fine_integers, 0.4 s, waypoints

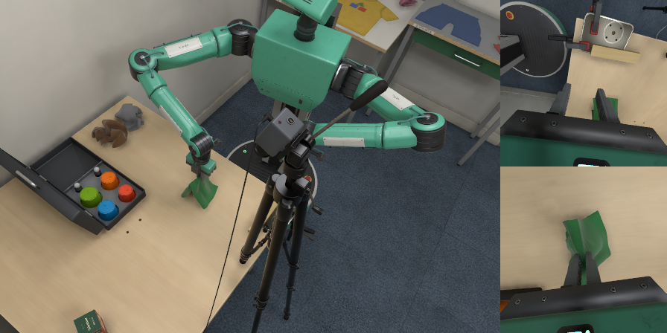R 534 -166 116, -1 0 -100, 10 100 0, 9. L 413 127 246, 2 -18 -98, 99 -12 4, 43. Base. Camera 1292 260 1418, -56 -17 -81, -43 90 11
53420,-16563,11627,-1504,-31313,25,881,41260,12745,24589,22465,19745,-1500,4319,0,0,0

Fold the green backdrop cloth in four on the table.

53784,-18166,14864,-2954,-31228,94,447,41260,12760,24578,22464,19744,-1500,4319,-18,13,-6
